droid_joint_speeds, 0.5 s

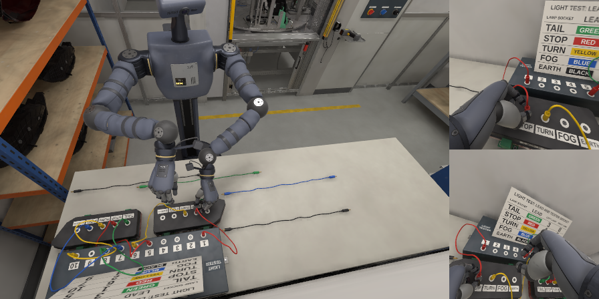R joints 84 25 -72 82 42 -88 76, 691 -130 266, 15 5 -99, 91 -40 12, 6, tips 15 32 124, 16 62 126, 6 44 74, -10 40 66, -21 39 59. L joints 79 12 -101 73 32 -49 128, 691 -56 98, 26 -56 -79, -91 -42 -1, 0, tips 16 -37 124, 16 -58 126, 7 -45 63, -10 -43 56, -22 -41 51. Torso joints 742. Base. Camera 998 -73 908, -57 20 -79, 26 96 6

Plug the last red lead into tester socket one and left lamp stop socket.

[0.00, 0.00, 0.00, 0.00, 0.00, 0.00, 0.00, 0.94, 0.000, 0.000, 0.000, 0.000, 0.000, 0.000, 0.000, 0.000, 0.000, 0.000, 0.000, 0.000, 0.000, 0.000, 0.000, -0.02, 0.00, 0.00, -0.02, -0.01, 0.01, 0.00, 1.00, 0.003, -0.002, -0.002, 0.000, 0.003, -0.004, 0.000, -0.002, 0.000, 0.000, 0.000, 0.000, 0.000, 0.000, 0.000, -0.001, 0.000, 0.000, 0.000]
